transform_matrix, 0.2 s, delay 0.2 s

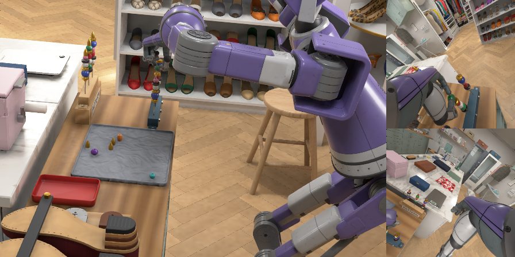R 517 -324 420, 0 0 -100, 100 0 0, 96, tips 15 -12 123, 21 106 124, 4 106 125, -13 107 122. L 509 -137 151, 2 -2 -100, -72 69 -3, 6, tips 18 -31 107, 18 -60 108, 6 -44 64, -10 -42 57. Base. Camera 343 1640 879, 2 -89 -46, -99 -7 9
right matrix: 0.000 1.000 0.001 0.517 1.000 0.000 0.000 -0.324 0.000 0.001 -1.000 0.420; gripper: 0.096; thumb: 0.015 -0.012 0.123; index: 0.021 0.106 0.124; middle: 0.004 0.106 0.125; ring: -0.013 0.107 0.122
left matrix: -0.690 -0.723 0.021 0.509 -0.724 0.690 -0.020 -0.137 0.000 -0.028 -1.000 0.151; gripper: 0.006; thumb: 0.018 -0.031 0.107; index: 0.018 -0.060 0.108; middle: 0.006 -0.044 0.064; ring: -0.010 -0.042 0.057
base: 0.000 0.000 0.000

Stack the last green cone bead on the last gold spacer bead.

right matrix: 0.000 1.000 0.001 0.517 1.000 0.000 0.000 -0.324 0.000 0.001 -1.000 0.421
left matrix: -0.690 -0.724 0.021 0.520 -0.724 0.690 -0.020 -0.109 0.000 -0.029 -1.000 0.171; gripper: 0.012; thumb: 0.018 -0.027 0.107; index: 0.018 -0.066 0.108; middle: 0.006 -0.043 0.066; ring: -0.010 -0.041 0.059
